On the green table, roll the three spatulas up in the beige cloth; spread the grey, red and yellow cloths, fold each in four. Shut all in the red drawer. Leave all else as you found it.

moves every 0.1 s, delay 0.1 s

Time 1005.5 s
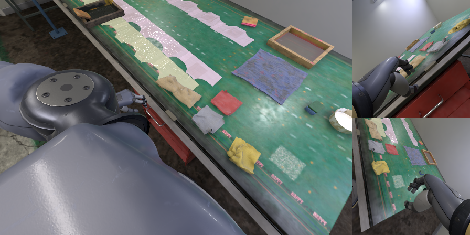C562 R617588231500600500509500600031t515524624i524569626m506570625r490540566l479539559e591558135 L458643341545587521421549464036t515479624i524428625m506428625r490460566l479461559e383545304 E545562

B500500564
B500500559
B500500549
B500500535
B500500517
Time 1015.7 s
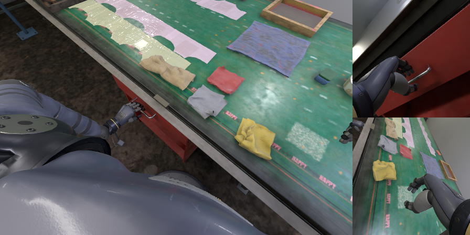C562 R610588278500600500470500595031t515524624i524569626m506570625r490540566l479539559e623558178 L452672351548571552452571448032t515477625i521430625m504430626r488429622l472427609e390582312 E522562

L503504503
L502503503
L502503502
L503503502
L502503502
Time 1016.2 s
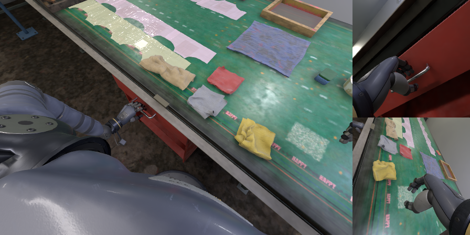C562 R610588278500600500470500595031t515524624i524569626m506570625r490540566l479539559e623558178 L453674353548571552452571448032t515477625i521430625m504430626r488429622l472427609e392584313 E522562

hold
hold
Lt500498500m500502500r500501500l500501500
L500500500t500494500i500504501m500506500r500506500l500505500
hold
Lt500495500i500505500m500506500r500506500l500505500
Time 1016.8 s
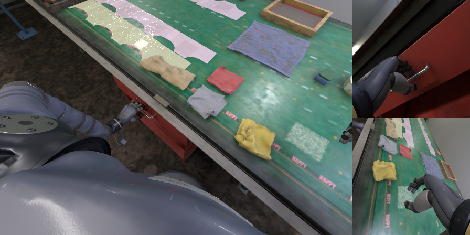C562 R610588278500600500470500595031t515524624i524569626m506570625r490540566l479539559e623558178 L453675353548571552452571448026t515473625i521431626m504433626r488432622l472430609e392584313 E522562

Lt500495500i500507500m500506500r500506500l500505500
Lt500496500i500507500m500506500r500506500l500505500
Lt500495500i500506500m500506500r500506500l501505500
Lt499495500i500507500m500506500r500506500l501505500
Lt499495499i500507499m500502499r500501499l500505500
